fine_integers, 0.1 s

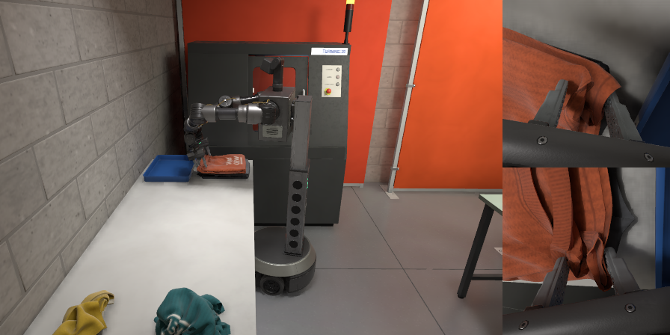R 559 -63 77, -31 -8 -95, 92 21 -32, 46. L 512 144 76, -31 -7 -95, 92 21 -32, 46. Base. Camera -252 2069 934, 20 -90 -39, -97 -22 1
55893,-6292,7708,-18171,-22810,3819,4583,51172,14373,7635,-18137,-22770,3723,4581,0,0,0

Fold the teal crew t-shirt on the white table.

56556,-6073,7905,-18379,-23070,3337,4584,51839,14491,7831,-18342,-23030,3241,4580,0,0,0
